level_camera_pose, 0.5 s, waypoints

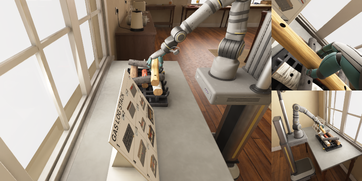R 107 394 804, 0 100 0, -100 0 10, 36, tips 13 15 104, 17 63 105, 3 64 106. Base. Camera 1373, 0 56 83, 100 1 0
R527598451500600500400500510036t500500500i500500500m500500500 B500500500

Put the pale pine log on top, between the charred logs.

R514595483500600500400500503021t501516497i500489498m500494499
